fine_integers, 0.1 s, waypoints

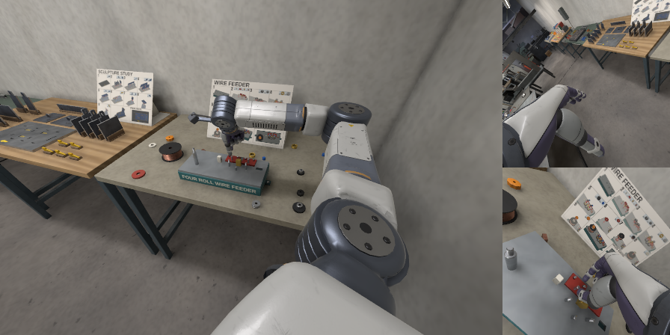R 509 -505 108, -1 0 -100, 53 -85 -1, 8, tips 15 31 124, 15 63 126, 7 44 72, -10 40 65, -21 39 58. L 514 367 574, 0 0 -100, -100 0 0, 96, tips 15 12 123, 21 -106 124, 4 -106 125, -13 -107 122, -28 -104 102. Base. Head -55 40. Camera 99 -69 508, 45 -63 -64, -81 -58 0
50920,-50476,10797,-30162,-8610,203,807,1545,3069,12388,1524,6313,12560,660,4439,7201,-1008,4042,6496,-2115,3872,5829,51406,36671,57443,22221,-22208,7,9600,1504,1201,12308,2109,-10565,12424,400,-10619,12530,-1254,-10691,12154,-2814,-10437,10222,0,0,0,-9513,6914

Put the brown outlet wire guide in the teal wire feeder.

60414,-50760,10744,-25813,-17899,102,729,1560,3095,12386,1552,6262,12551,663,4327,7373,-1013,4038,6523,-2140,3909,5939,51475,36646,57422,22217,-22206,0,9600,1504,1201,12308,2109,-10566,12424,401,-10619,12530,-1253,-10691,12154,-2814,-10437,10222,0,8,-1,-9384,6808
